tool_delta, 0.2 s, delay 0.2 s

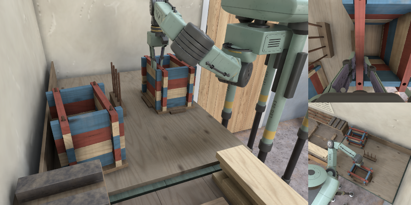R 18 317 964, -1 100 1, 93 1 36, 19. Base. Camera 1340, 1 47 88, 100 -1 0

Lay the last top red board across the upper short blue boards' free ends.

R500500500500500500511 B500500500
